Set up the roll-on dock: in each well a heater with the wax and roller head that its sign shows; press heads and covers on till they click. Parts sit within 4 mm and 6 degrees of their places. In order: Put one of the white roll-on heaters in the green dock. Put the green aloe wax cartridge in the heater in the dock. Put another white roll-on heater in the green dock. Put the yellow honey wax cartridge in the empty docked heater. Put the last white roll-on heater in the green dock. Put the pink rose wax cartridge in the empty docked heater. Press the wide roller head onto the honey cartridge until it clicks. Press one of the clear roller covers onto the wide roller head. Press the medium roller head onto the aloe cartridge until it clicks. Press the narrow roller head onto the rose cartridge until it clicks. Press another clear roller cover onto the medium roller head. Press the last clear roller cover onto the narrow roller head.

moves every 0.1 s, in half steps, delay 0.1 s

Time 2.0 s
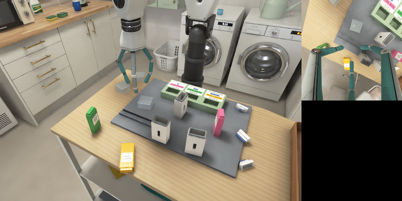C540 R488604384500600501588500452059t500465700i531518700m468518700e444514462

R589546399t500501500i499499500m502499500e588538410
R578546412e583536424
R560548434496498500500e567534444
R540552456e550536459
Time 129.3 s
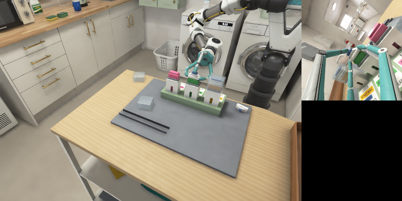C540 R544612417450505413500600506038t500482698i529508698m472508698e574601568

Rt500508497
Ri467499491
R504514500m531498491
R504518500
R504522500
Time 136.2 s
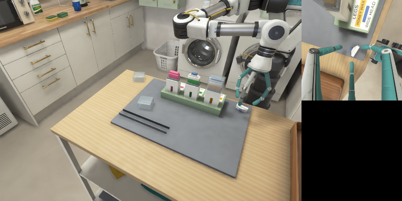C540 R599636402485598485570521568072t500457699i536521700m463521700e538575468

R497538494
R495550492
R495546492
R497538494500498502500
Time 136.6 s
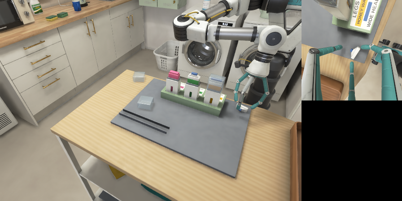C540 R598643401486598485570521568072t500457699i536521700m463521700e539579469

R498528496
R500516498
R502508500500500500500
hold
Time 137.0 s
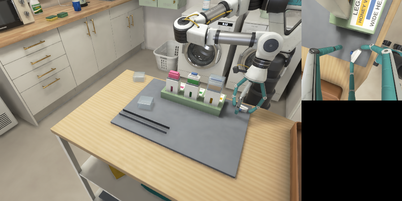C540 R597647400485598485570521569072t500457699i537521699m463521699e539581470

Rt500503500i498499500m502498500
Rt500508500i496498500m504497500
Rt500505500
Rt500505500i495498500m505498500
Rt500504500i495498500m505498500
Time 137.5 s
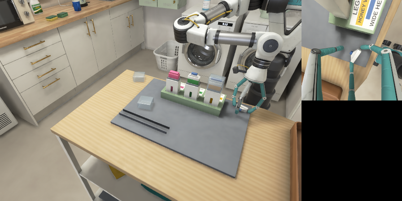C540 R597647400485598486570521568063t500463699i535520699m467519700e539581470

Rm504498500
Rt500500501i499500500m501500500
Rt500505499i492496498m507496498
Rt500513497i483490496m517490496
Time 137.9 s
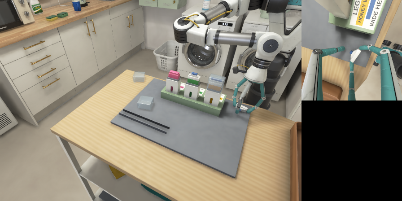C540 R597647400485598486570521568057t500466700i532518700m470517700e539581470

Rt500521494i473485492m527485492
Rt500495501i498501501m500502501
Ri498505501m500507501
Rt500484504i498507501m499509501
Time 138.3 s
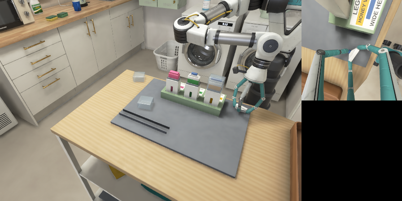C540 R597647400485598486570521568041t500481696i530511699m472510699e539581470

Rt500495501m502505500
Rt500499500i497503500m502504500
R502494500t500501500m503502500
R502482500502496500500t500501500i497501500
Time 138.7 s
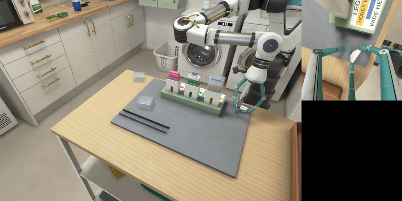C540 R597647400485598485570521568056t500466700i530518700m470518700e539581470

R504470498504492498500
R504470496509480493500i496498499m504499499
R503478494517468490500m504498499
R501486492521460486500i496497499m505498499
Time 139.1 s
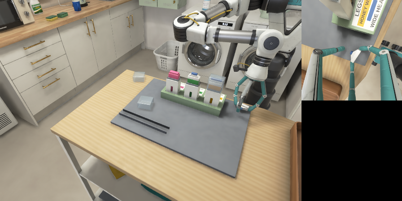C540 R598643400488599488566517574056t500467700i530519700m470519700e538577469

R501492490521458486500m505498499
R503504492517464486500i495498499m505498499
R503518494513472489500m505497499
R504528498
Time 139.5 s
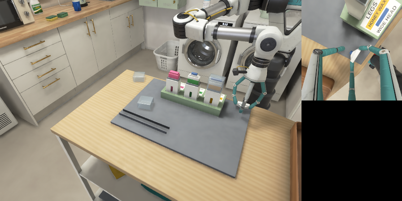C540 R598643399497600496550505587055t500467700i530517700m470518700e538575468

R504528500504492498500i495498499m506498499
R502518500i494498499m506498499
R502508500500498500500
Rm506498499
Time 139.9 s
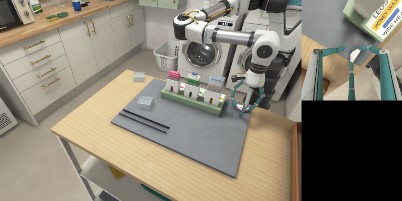C540 R598647399500600500543500590054t500467700i530516700m470516700e539577468

Rm507499499
Ri493499499
hold
R504500504
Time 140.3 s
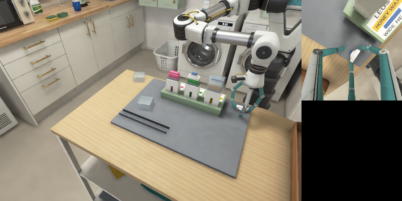C540 R598648399500600500543500590054t500467700i529516700m470516700e539577468

R505504506m508499499
R505504506
R505504508
R507502507i492499499
